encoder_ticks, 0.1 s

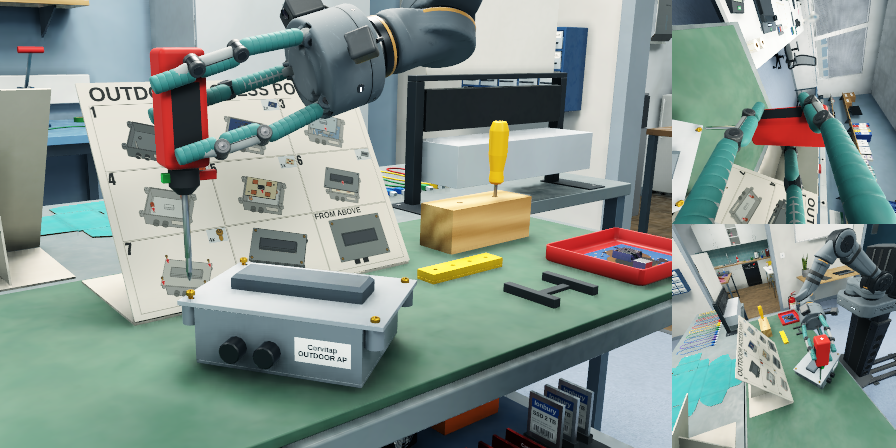R joints -76 76 42 105 -67 -84 119, 523 427 259, 17 94 -28, -45 33 83, 59. Torso joints 801. Camera -75 696 314, 77 -59 -24, -60 -80 1
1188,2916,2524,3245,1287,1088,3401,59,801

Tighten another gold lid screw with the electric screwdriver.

1192,2917,2529,3244,1286,1084,3397,45,801
